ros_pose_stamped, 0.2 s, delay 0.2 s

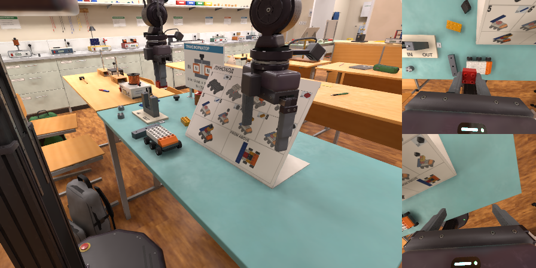R 456 -302 211, 0 0 -100, 0 -100 0, 110. L 336 157 224, 0 0 -100, 24 -97 0, 31. Base. Camera 214 -645 402, 28 85 -44, 95 -33 -2
right_pose: {position: {x: 0.4565, y: -0.3025, z: 0.2112}, orientation: {x: -1.000, y: 0.000, z: 0.001, w: 0.000}}
right_gripper: {position: 0.1100}
left_pose: {position: {x: 0.3363, y: 0.1571, z: 0.2239}, orientation: {x: 0.993, y: 0.120, z: 0.001, w: 0.001}}
left_gripper: {position: 0.0306}
base: {forward: 0.0000, left: 0.0000, turn_left: 0.000}

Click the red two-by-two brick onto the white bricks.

right_pose: {position: {x: 0.4574, y: -0.3036, z: 0.2103}, orientation: {x: -1.000, y: 0.000, z: 0.001, w: 0.001}}
left_pose: {position: {x: 0.3375, y: 0.1561, z: 0.2237}, orientation: {x: 0.993, y: 0.120, z: 0.001, w: -0.001}}
left_gripper: {position: 0.0003}
base: {forward: -0.0188, left: -0.0023, turn_left: 0.068}
